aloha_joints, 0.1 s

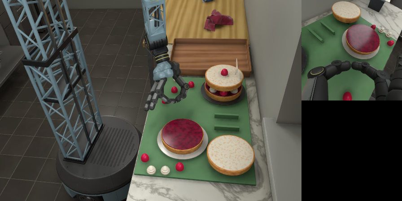R joints 32 83 21 118 34 -70 70, 575 -203 88, 40 -54 -74, -72 -68 11, 0, tips 0 -15 158, 30 125 157, 0 9 160, -30 124 157. Torso joints 906. Camera 791 -1129 955, -25 70 -67, 96 26 -8
[0.562, 1.441, 0.373, 2.068, 0.594, -1.223, 1.229, 0.00, 0.000, -0.015, 0.158, 0.030, 0.125, 0.157, 0.000, 0.009, 0.160, -0.030, 0.124, 0.157, 0.906]

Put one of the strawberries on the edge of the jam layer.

[0.545, 1.464, 0.336, 2.115, 0.481, -1.274, 1.251, 0.15, 0.000, -0.026, 0.158, 0.030, 0.124, 0.157, 0.000, 0.024, 0.160, -0.030, 0.124, 0.157, 0.906]
